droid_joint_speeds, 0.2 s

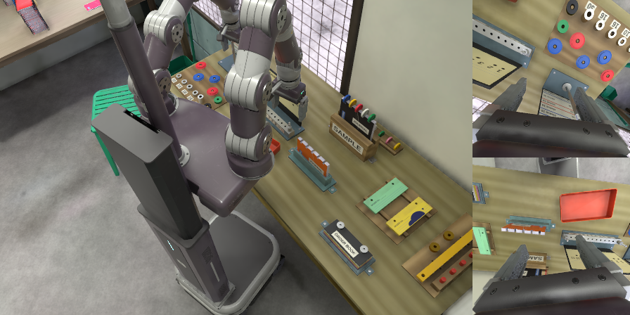R joints -11 9 15 131 0 24 11, 323 -138 268, 0 0 -100, 0 100 0, 94. L joints 9 48 9 82 0 40 -9, 527 264 188, 0 0 -100, 0 100 0, 94. Torso joints 815. Base. Camera -401 -635 1239, 40 43 -81, 62 -77 -11

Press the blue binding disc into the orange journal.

[0.01, 0.00, 0.00, 0.00, 0.00, 0.00, -0.01, 0.00, 0.00, 0.00, 0.00, 0.00, 0.00, 0.00, 0.00, 0.00, 0.000, 0.034, -0.066, 0.13]
